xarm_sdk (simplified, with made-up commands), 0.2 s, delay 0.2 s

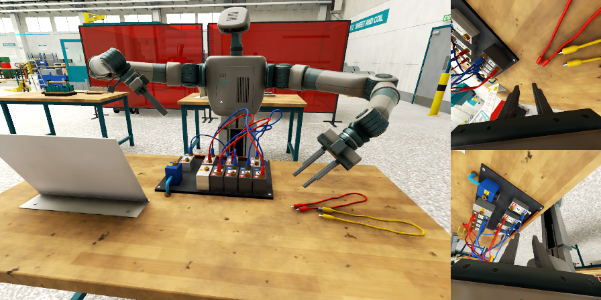R 391 -276 1121, -29 56 -78, -88 -47 0, 34. L 660 264 977, 17 -72 -67, 55 64 -54, 34. Base. Camera 1347 117 1327, -93 -12 -36, -13 99 0
right.set_servo_cartesian([391.5, -276.0, 1121.1, -179.8, 39.1, -62.0])
right.set_gripper_position(229)
left.set_servo_cartesian([659.5, 264.0, 976.8, -140.9, 30.1, 161.6])
left.set_gripper_position(228)
base.move(0.0, 0.0, 0.0)

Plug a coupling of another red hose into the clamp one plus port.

right.set_servo_cartesian([391.5, -275.9, 1121.1, -179.8, 39.1, -61.9])
left.set_servo_cartesian([644.2, 271.6, 939.7, -171.7, 47.3, 125.9])
base.move(0.0, -0.1, 0.0)
